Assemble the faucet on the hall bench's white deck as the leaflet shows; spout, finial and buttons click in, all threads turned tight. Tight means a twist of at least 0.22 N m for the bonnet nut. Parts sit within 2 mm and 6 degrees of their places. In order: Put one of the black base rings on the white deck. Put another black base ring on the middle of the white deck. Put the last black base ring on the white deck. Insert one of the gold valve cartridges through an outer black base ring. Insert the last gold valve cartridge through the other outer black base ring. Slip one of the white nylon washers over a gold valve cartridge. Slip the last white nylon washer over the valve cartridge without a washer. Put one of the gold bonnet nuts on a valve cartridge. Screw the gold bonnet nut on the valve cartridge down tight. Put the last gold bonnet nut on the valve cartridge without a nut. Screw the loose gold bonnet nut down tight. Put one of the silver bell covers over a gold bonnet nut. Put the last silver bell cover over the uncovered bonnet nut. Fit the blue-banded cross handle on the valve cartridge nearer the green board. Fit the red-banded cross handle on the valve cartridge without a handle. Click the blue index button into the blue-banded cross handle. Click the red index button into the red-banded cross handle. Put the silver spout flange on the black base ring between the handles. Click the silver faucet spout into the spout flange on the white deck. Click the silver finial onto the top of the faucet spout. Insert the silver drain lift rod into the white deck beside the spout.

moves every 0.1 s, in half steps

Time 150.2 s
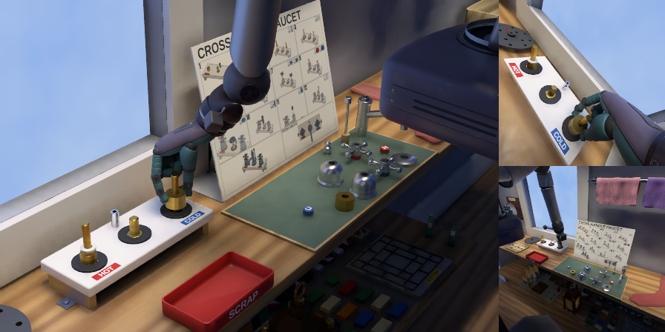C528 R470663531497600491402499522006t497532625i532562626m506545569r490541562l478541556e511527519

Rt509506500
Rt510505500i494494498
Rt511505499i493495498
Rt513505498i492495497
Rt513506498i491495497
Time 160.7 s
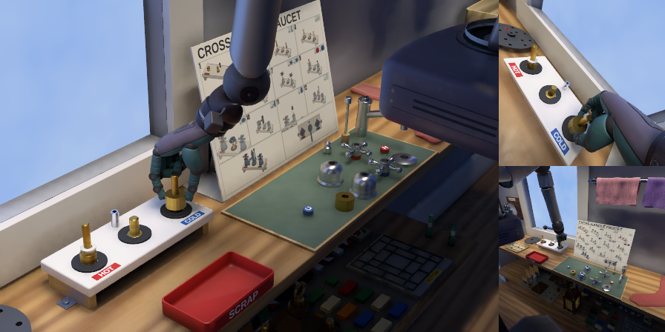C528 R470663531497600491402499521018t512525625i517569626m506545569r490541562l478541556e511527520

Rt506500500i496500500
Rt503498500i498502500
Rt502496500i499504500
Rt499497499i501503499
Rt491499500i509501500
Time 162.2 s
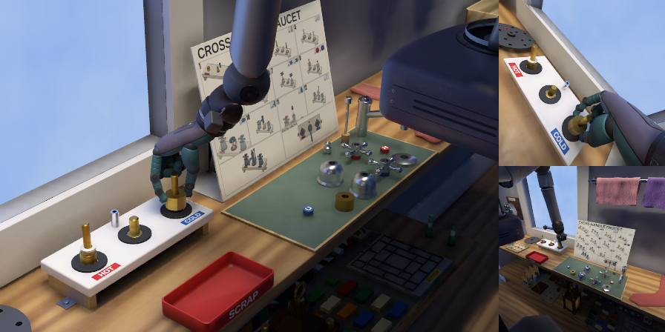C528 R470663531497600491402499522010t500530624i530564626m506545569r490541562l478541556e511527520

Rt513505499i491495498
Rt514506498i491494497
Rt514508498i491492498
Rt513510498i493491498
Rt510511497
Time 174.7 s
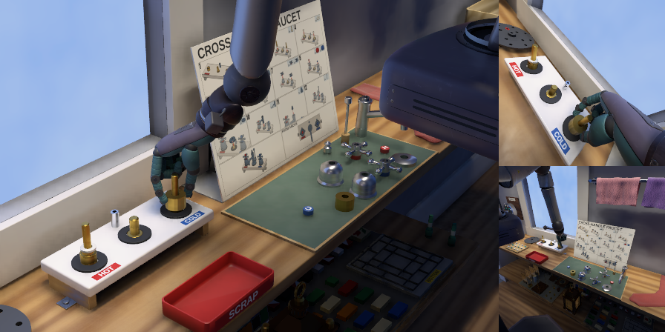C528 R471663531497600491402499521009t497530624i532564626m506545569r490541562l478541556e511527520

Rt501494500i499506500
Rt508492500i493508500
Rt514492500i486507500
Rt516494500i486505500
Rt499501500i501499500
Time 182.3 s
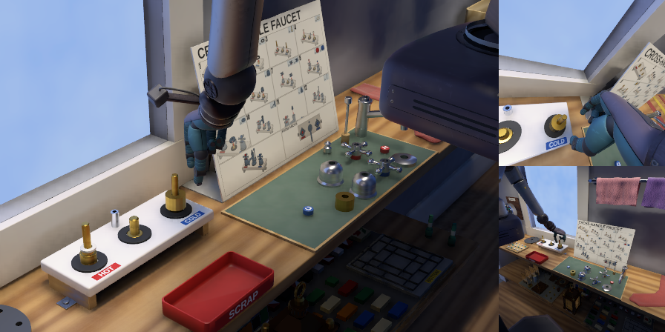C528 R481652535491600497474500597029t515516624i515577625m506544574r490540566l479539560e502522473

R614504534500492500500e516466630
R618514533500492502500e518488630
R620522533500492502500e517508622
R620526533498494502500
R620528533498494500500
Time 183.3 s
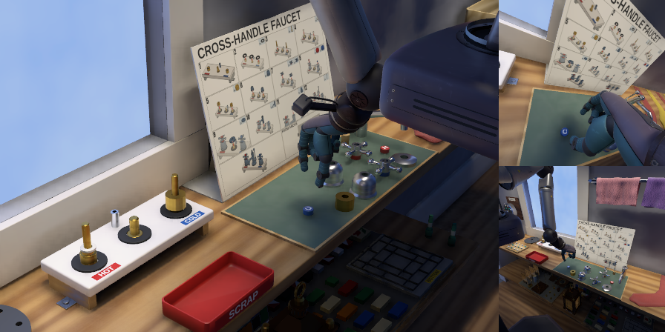C528 R533662550491599496464500593029t515516624i515577625m506544574r490540566l479539560e512532523

R593534527500494502500e534566568
R577536522500492502500
R556536515
R537532510500494500500
R519526505
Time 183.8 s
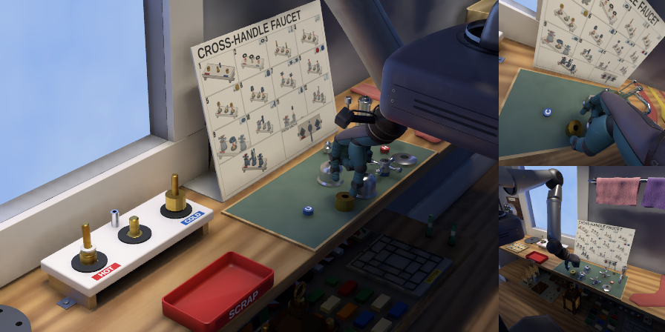C528 R547670554490599495459500591029t515516624i515577625m506544574r490540566l479539560e519546535

R510518504
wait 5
R500502498
hold
hold
hold
R502510500
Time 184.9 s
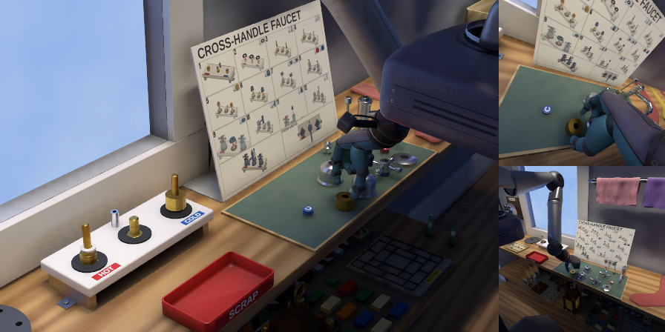C528 R547671554490599495459500591029t515516624i515577625m506544574r490540566l479539560e519548536

R502520500
R502530500
R500532500
R500526500
R500518498
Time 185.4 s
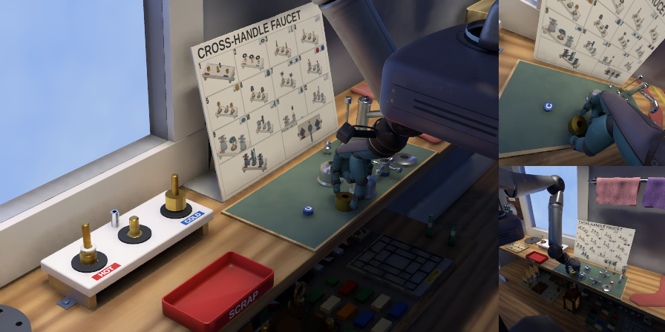C528 R547677554490599495459500591029t515516624i515577625m506544574r490540566l479539560e520553537

hold
hold
hold
R502502500t500505500i500495500
hold
Rt500505500i500495500
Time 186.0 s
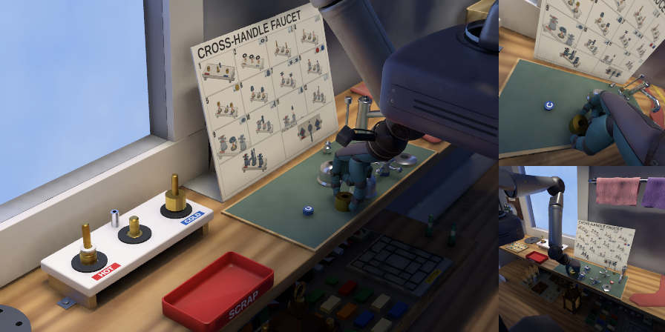C528 R547678554490599495459500591024t515519624i515574625m506544574r490540566l479539560e520554537

Rt500504500i500495500
Rt500504500i500495500
Rt500504500i500495500
Rt500501500i500497500
Rt501506499i501492498m500500499r500500498l500500499
Rt501512497i501487496m500500497r500500497l501500497
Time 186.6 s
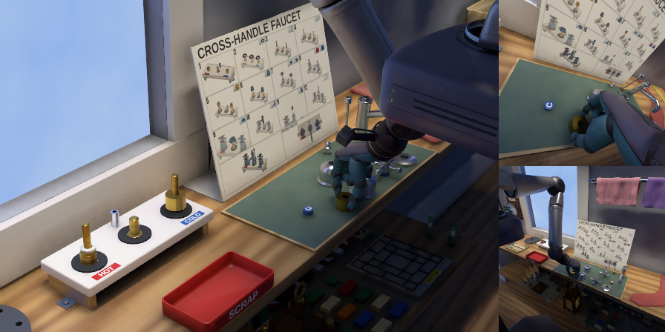C528 R547677554490599495459500591019t515523624i516569626m506544574r490540565l478539559e520554537

Rt501514497i501486496
Rt501515497i502486497m500500497r500500497l501501497
R500498498i502486497m500500497r500500497l501501497
R500492498m500500497
R493480495m500500497r500500497l500500498
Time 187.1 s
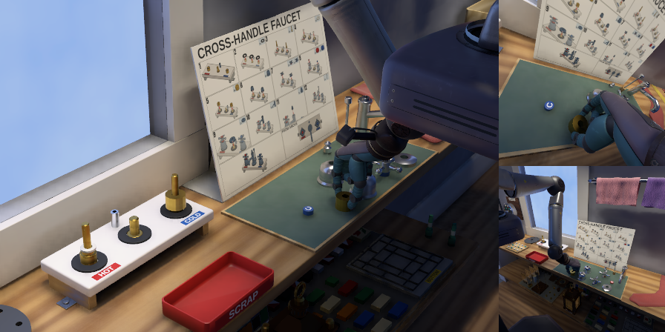C528 R547677554490599495459500591018t515524624i515569625m506544569r490540561l479540554e520553537

R483468489500496500500
R457458475500488500500m500500497r500501497l500500498e467448462
R434454459500482500500
R409458447500476500500m500500497r500501498l500501498
R396464439500474500500
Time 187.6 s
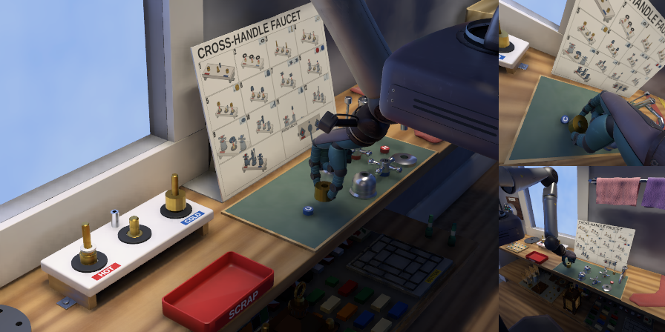C528 R534668546491599494449500586018t515524624i515569625m506544565r490541557l479540552e513543529

R391468434500472500500
R387470432500472500500m500501498r499501499l500501499
R389470432500474500500e470442410
R389470434500474500500
R387470434500472502500t500514496r500502499
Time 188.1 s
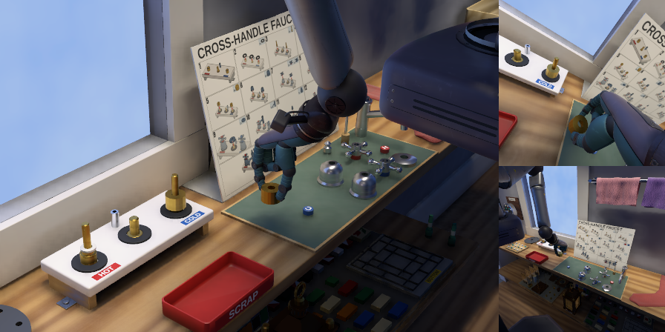C528 R509661532493599493432500573018t515524624i515569625m506545562r490542556l478542551e506529510

R387470434500472502500
R387470434500472502500
R389470432500474500500
R389470434500474500500e502456436
R389470434500474500500e505460442
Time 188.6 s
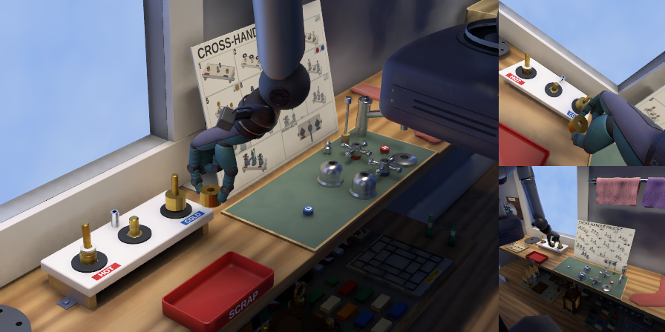C528 R484654517494599491418500557018t515524624i515569625m506545562r490543556l478542551e505518495

R387470434500472500500e506466450
R387470434500472500500e508470461
R389470434498472502500e507476469
R391470434498472502500e506482477
R393470435500474502500e504488486
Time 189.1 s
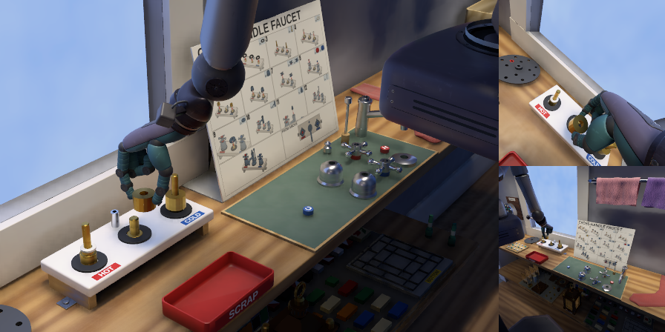C528 R458647502496599489408501538018t515524624i515569625m506545562r490543556l478542551e506512486

R398472439500474500500e503494496
R411480446500474500500e501502508
R426488458500476500500e498510516
R450508470500484502500e490522513
R469526481e485532506
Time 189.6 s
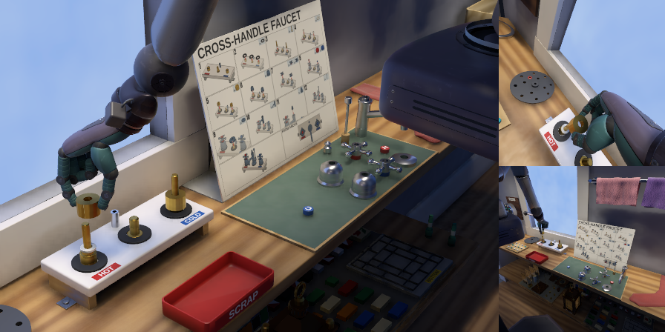C528 R441644493498599489403501523018t515524624i515569625m506545562r490543556l478542551e505513487

R487538490
R496540497
R502530500
R502518502
R502508500
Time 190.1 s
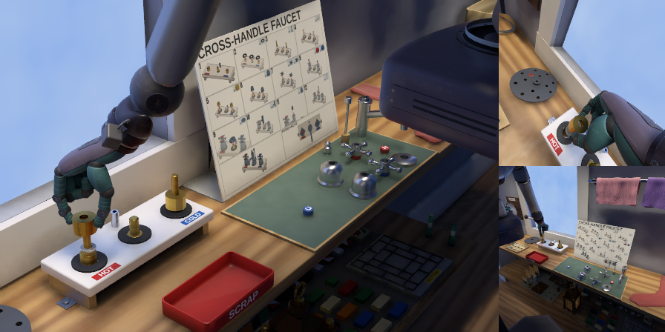C528 R439652492498599489402500522018t515524624i515569625m506545562r490543556l478542551e503520487

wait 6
R504498501
hold
hold
hold
R502502500
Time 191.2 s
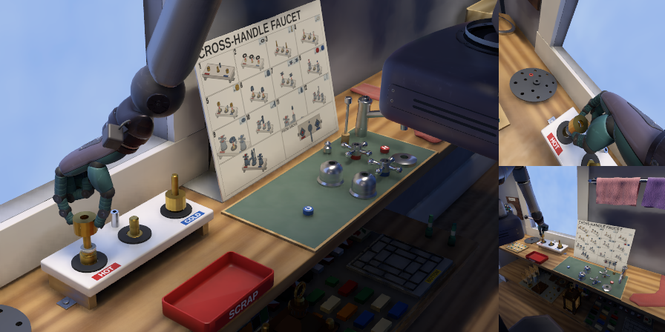C528 R440652492498599489403500522018t515524624i515569625m506545562r490543556l478542551e503520487

R502504500502500500500
R502508500504500501500
R502508498
R504510499
R504510501
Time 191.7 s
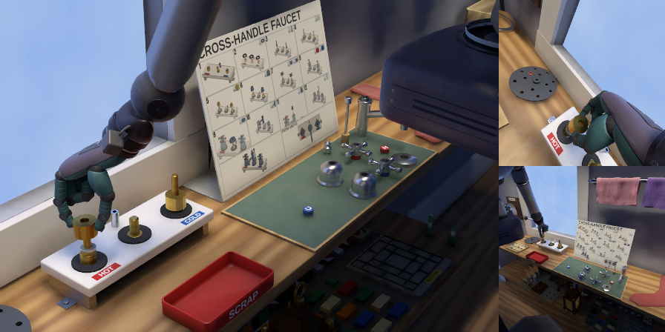C528 R440653492497600491402500522018t515524624i515569625m506545562r490543556l478542551e502522484

R504512501
R502514500
R502514500
R502514500
R502514500
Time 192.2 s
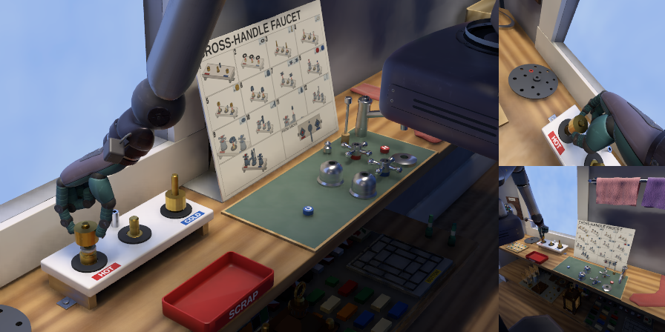C528 R440656492498600491403500522018t515524624i515569625m506545562r490543556l478542551e501524484

R502514500
R502514500
R502512500
R502514500
R502514500
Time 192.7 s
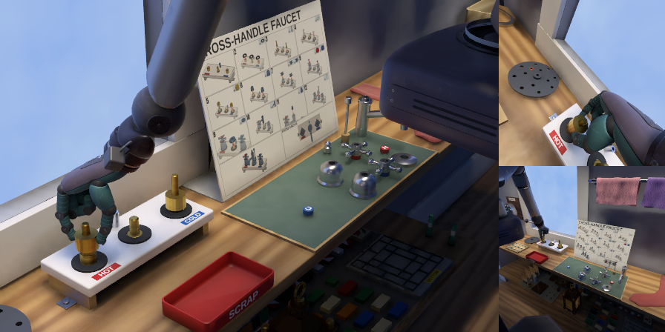C528 R440659492498600491403500522018t515524624i515569625m506545562r490543556l478542551e500527484

R502514500
R502514500
R502512500
R502512500
R502510500
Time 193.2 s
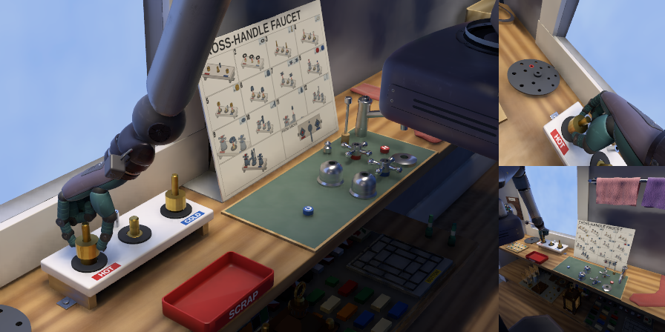C528 R440662492497600491403500522018t515524624i515569625m506545562r490543556l478542551e500530484

hold
hold
R502500500
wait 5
Rt501505499i501495499m500500501r500500501l500500501
Rt500496500i500504500m500500502r500499502
Rt498496500i501505500m500500503l500499502
Rt492498500i507503500r500499502l501499502
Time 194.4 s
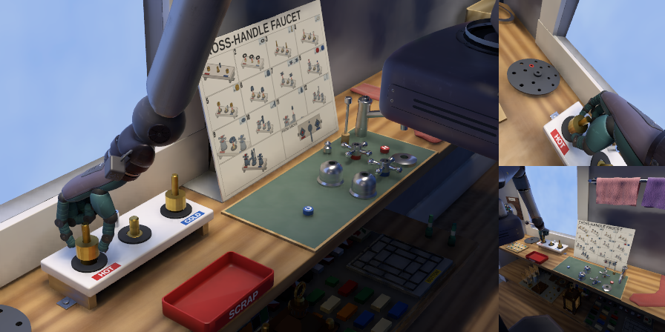C528 R440663492497600491403500522023t514521624i516573625m506545565r490542558l478541552e499530484

Rt485503500i514497500m500500502r500500502l501499502
Rt482508500i517492500m500499502r500500502
Rt487509500i512491500l500500501
Rt496509500i504491499m500500502r500500501l500500501
Rt505510500i497490499r500500501
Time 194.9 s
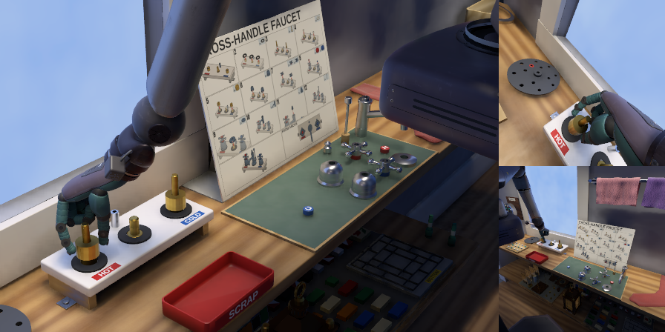C528 R440663492498600491403500522008t495530624i534562625m506544567r490542560l478540554e499530484

Rt509511500i494489498
Rt509506500i494493498m500500501r500500501l500500501
Rt509505500
Rt510505499i493494497
Rt511505499i492495498
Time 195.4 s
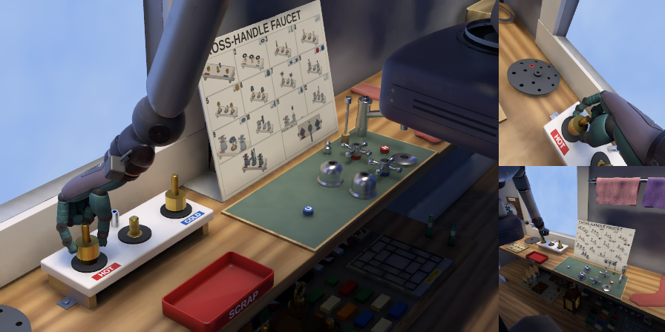C528 R440663492497600491402500522009t499529624i530563625m506544569r490542561l478540555e499530484

Rt513505499i491495498
Rt514506498i491494497
Rt514508498i492493498
Rt513509497i493492497
Rt510511497i495491498
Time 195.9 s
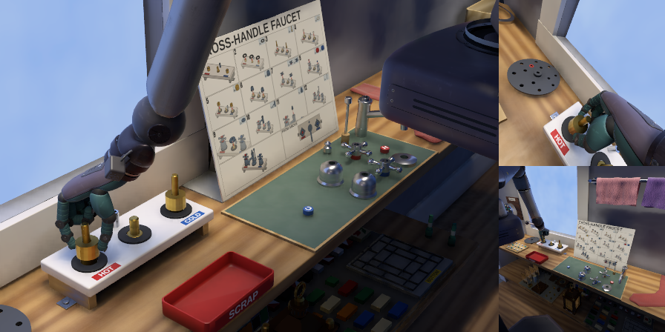C528 R440663492497600491402499522018t513523624i517569626m506544569r490542561l478540555e499530484

Rt505500500i496501500m500500501
Rt502497500i498504500r500500501
Rt501496500i499504500
Rt496497500i504503500
Rt487501500i512499500
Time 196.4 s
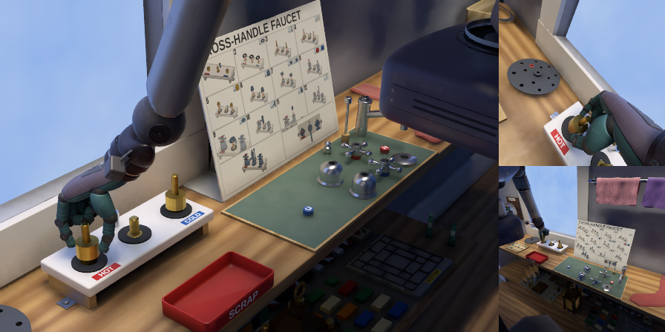C528 R440663492497600491403500522024t514520624i516573626m506544569r490542562l478540555e499530484

Rt481506500i518494500
Rt482509500i516491500
Rt491510499i508491499
Rt501511500i499490499
Rt508511500i494489498
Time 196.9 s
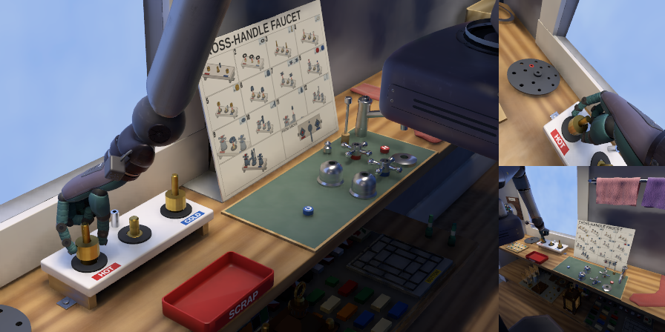C528 R440663492498600491403500522006t496531624i533561625m506544569r490542562l478540555e499530484

Rt510507500
Ri495493498
Rt509505500i494494498
Rt511504499i493495497
Rt513504499i492495498
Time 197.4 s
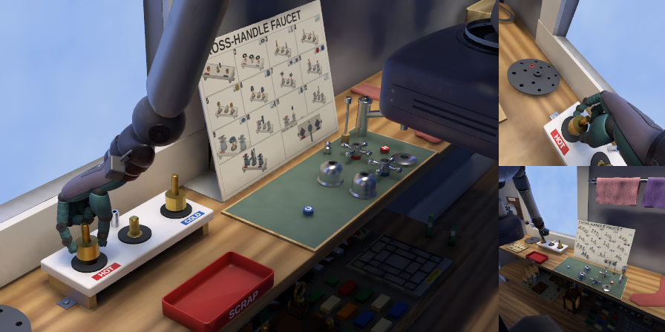C528 R440663492497600491402500522010t500529624i528564625m506544569r490542562l478540555e499530484

Rt514505498i491495497
Rt514506498i491494498
Rt513508498i492493498
Rt511510498i494491498
Rt506500500i496501500
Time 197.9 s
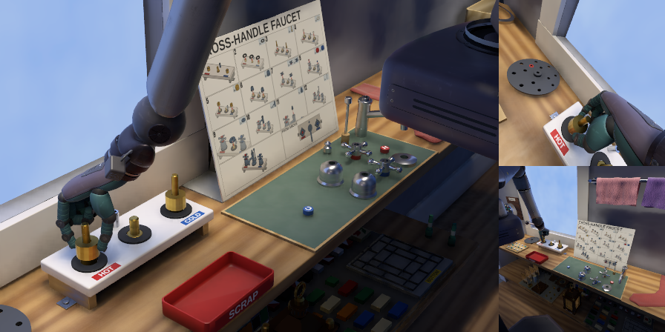C528 R440663492497600491402499522018t514523624i515569626m506544569r490542562l478540555e499530484

Rt504498500i498503500
Rt502496500i499505500
Rt499497500i501503500
Rt490499500i508501500
Rt483504500i516496500
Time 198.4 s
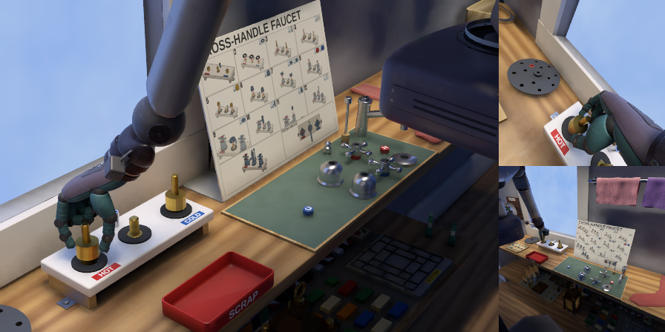C528 R440663492498600491403500522024t510520625i520573626m506544569r490542562l478540555e499530484

Rt481509499i518492499
Rt487510499i511491499
Rt497510499i503490499
Rt505510500i496490499
Rt509510500i494489498
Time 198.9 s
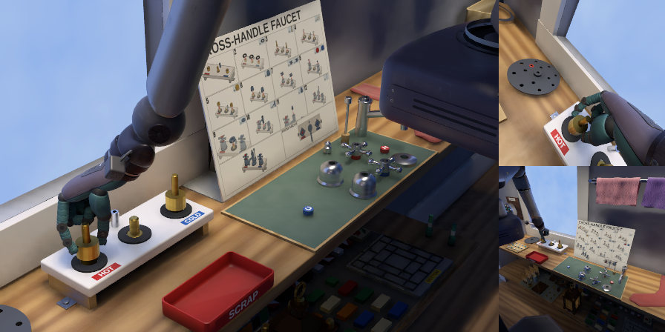C528 R440663492498600491403500522006t496531624i533561625m506544569r490542562l478540555e499530484

Rt509506500i494493498
Rt509505500i494494498
Rt510504500i493495498
Rt512504499i493495497
Rt513505498i492495497
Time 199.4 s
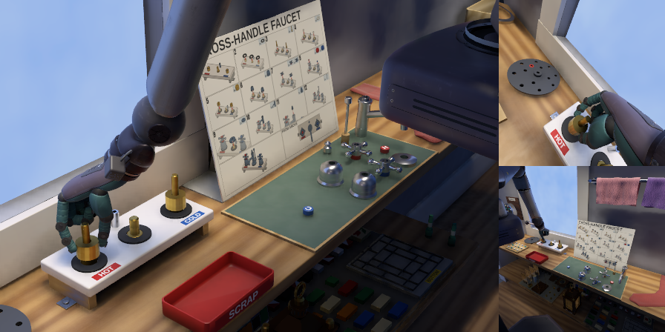C528 R440663492497600491402500522012t502528624i527565625m506544569r490542562l478540555e499530484

Rt514506498i491494497
Rt513507498i491493498
Rt512509498i493492498
Rt510510497
Rt505499499i497502500
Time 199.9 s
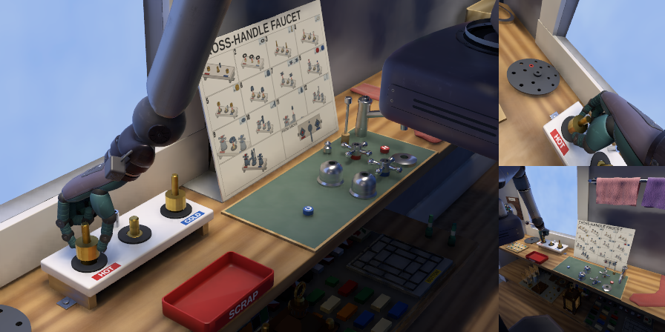C528 R440663492497600491402499522018t515524624i515569625m506544569r490542562l478540555e499530484

Rt503496499i498505500
Rt501496500
Rt494498500i505503500
R502502500t485502500i513498500
Rt480507500i518493500
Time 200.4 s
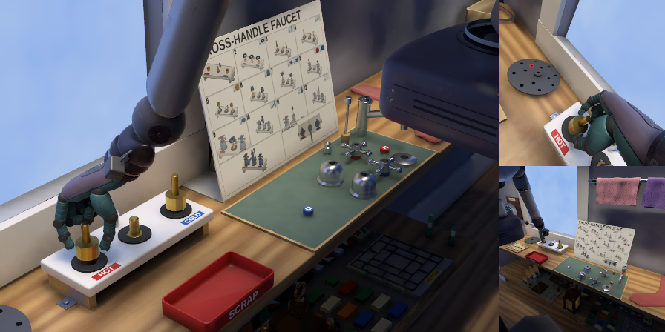C528 R440663492497600491403500522022t506521624i523572626m506544569r490542562l478540555e499530484

Rt483509500i515491500
Rt493510500i507491499
Rt503511500i499490499
Rt509511500i494489498
Rt510507501
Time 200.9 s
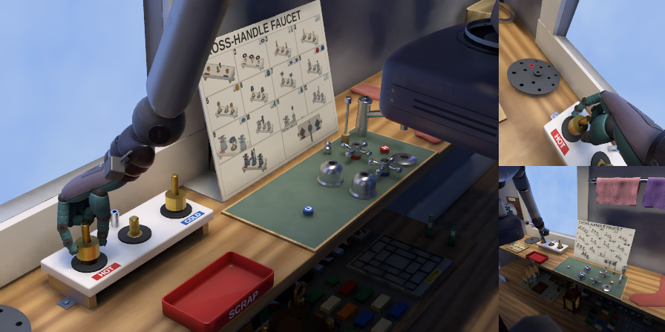C528 R440663492498600491403500522006t497532624i533561625m506544569r490542562l478540555e499530484

R502500500t509505500i494494498
Rt510505500i493494498
Rt511505499i492495498
Rt513505498i492495497
Rt513506498i491494497
